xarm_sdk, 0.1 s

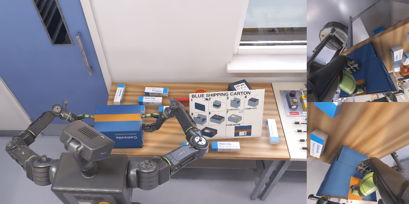R 491 -139 957, -6 100 -1, -27 -2 -96, 49, tips 15 15 124, 21 79 126, 4 79 125, -12 79 122, -28 82 109. L 479 157 963, 6 -100 0, 26 2 97, 50, tips 15 -14 124, 21 -79 125, 4 -79 125, -12 -80 122, -28 -82 109. Base. Camera -433 -352 2331, 61 10 -79, 7 -100 -7
right.set_servo_cartesian([491.1, -139.3, 956.7, -90.5, 15.5, 3.2])
right.set_gripper_position(437)
right.move_thumb(15.3, 14.5, 124.3)
right.move_index(21.2, 79.0, 125.7)
right.move_middle(4.1, 78.7, 124.8)
right.move_ring(-12.1, 79.5, 121.5)
right.move_little(-27.6, 82.0, 109.2)
left.set_servo_cartesian([479.0, 156.7, 962.7, 89.8, 15.0, 3.6])
left.set_gripper_position(444)
left.move_thumb(14.8, -14.1, 124.4)
left.move_index(20.9, -79.1, 125.2)
left.move_middle(3.8, -79.4, 125.3)
left.move_ring(-12.3, -79.8, 121.6)
left.move_little(-27.8, -81.5, 109.0)
base.move(0.0, 0.0, 0.0)

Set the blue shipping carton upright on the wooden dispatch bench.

right.set_servo_cartesian([491.1, -135.4, 959.7, -90.3, 15.4, 3.3])
right.set_gripper_position(441)
right.move_thumb(15.4, 14.6, 124.3)
right.move_index(21.1, 80.0, 125.0)
right.move_middle(4.3, 79.8, 125.0)
right.move_ring(-12.1, 80.0, 121.0)
right.move_little(-27.6, 82.1, 109.2)
left.set_servo_cartesian([478.5, 152.7, 966.0, 89.8, 15.0, 3.4])
left.set_gripper_position(442)
left.move_thumb(14.9, -14.1, 124.4)
left.move_index(20.9, -80.0, 125.5)
left.move_middle(3.8, -79.6, 125.3)
left.move_ring(-12.4, -79.7, 121.6)
base.move(-0.1, 0.0, 0.0)
